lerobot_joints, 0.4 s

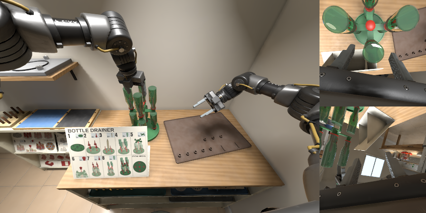R joints 91 53 -99 75 -58 64 -3, 546 -296 299, -16 88 -45, -80 -38 -46, 56. L joints 124 3 -115 77 -64 26 -36, 621 32 404, 24 -11 -96, -40 -92 1, 76. Torso joints 856. Base. Head -9 40. Camera 135 -13 711, 75 -12 -65, -15 -99 0
{"right_j1.pos": 91.1, "right_j2.pos": 53.0, "right_j3.pos": -98.7, "right_j4.pos": 75.0, "right_j5.pos": -58.4, "right_j6.pos": 63.6, "right_j7.pos": -3.5, "right_grip.pos": 51, "left_j1.pos": 123.7, "left_j2.pos": 2.6, "left_j3.pos": -114.9, "left_j4.pos": 76.7, "left_j5.pos": -64.4, "left_j6.pos": 26.3, "left_j7.pos": -35.9, "left_grip.pos": 69, "t1.pos": 855.6, "forward.pos": 0.0, "left.pos": 0.0, "turn_left.pos": 0.0, "pan.pos": -8.7, "tilt.pos": 40.2}

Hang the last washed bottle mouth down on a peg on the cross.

{"right_j1.pos": 91.1, "right_j2.pos": 53.0, "right_j3.pos": -98.5, "right_j4.pos": 75.2, "right_j5.pos": -58.3, "right_j6.pos": 63.4, "right_j7.pos": -3.3, "right_grip.pos": 51, "left_j1.pos": 129.7, "left_j2.pos": 13.3, "left_j3.pos": -113.3, "left_j4.pos": 86.6, "left_j5.pos": -67.8, "left_j6.pos": 27.8, "left_j7.pos": -37.9, "left_grip.pos": 69, "t1.pos": 855.6, "forward.pos": 0.0, "left.pos": 0.0, "turn_left.pos": 0.0, "pan.pos": -8.8, "tilt.pos": 40.2}
